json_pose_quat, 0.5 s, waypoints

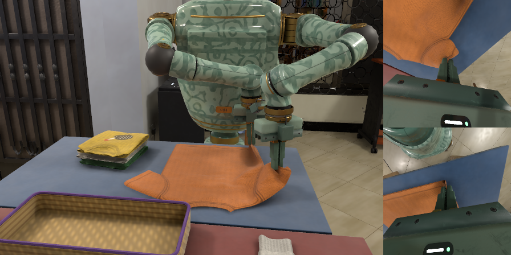R 286 101 40, 0 7 -100, 1 100 7, 2. L 540 156 75, 3 5 -100, -42 91 3, 3. Base. Camera 1334 49 437, -94 -13 -32, -14 99 0
{"right": {"position": [0.286, 0.101, 0.040], "rotation": [0.002, -0.005, -0.999, -0.033], "gripper": 0.002}, "left": {"position": [0.540, 0.156, 0.075], "rotation": [0.022, -0.215, 0.976, 0.020], "gripper": 0.003}, "base": [0.000, 0.000, 0.000]}

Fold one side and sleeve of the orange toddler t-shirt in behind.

{"right": {"position": [0.287, 0.086, 0.052], "rotation": [0.002, -0.006, -0.997, -0.080], "gripper": 0.000}, "left": {"position": [0.540, 0.115, 0.103], "rotation": [0.049, -0.120, 0.990, 0.054], "gripper": 0.001}}
